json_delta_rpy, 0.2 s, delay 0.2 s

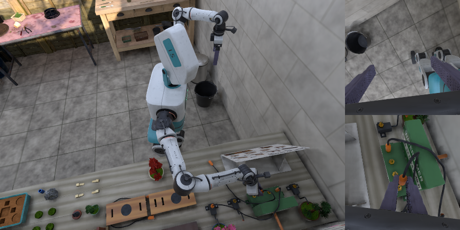R 590 -447 152, 53 -8 -85, -8 -100 5, 17. L 309 314 441, 0 0 -100, 0 -100 0, 128. Base. Camera 202 -734 1273, -12 55 -83, 99 12 -6

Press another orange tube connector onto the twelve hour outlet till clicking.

{"right": {"position": {"x": 24.8, "y": 8.3, "z": -21.4}, "rotation": {"roll": 0.3, "pitch": -1.1, "yaw": -0.2}, "grip": 0.00}}
